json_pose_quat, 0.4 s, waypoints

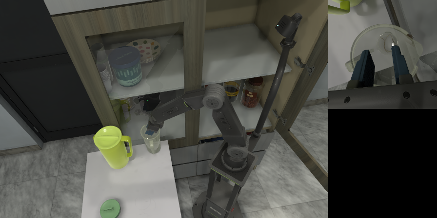R 442 118 321, 36 22 -91, 53 -85 0, 31. Camera -121 599 1315, 45 -49 -75, -80 -60 -8
{"arm": {"position": [0.442, 0.118, 0.321], "rotation": [0.058, -0.938, -0.270, -0.208], "gripper": 0.031}}

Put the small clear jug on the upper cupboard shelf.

{"arm": {"position": [0.429, 0.120, 0.352], "rotation": [0.058, -0.910, -0.352, -0.212]}}
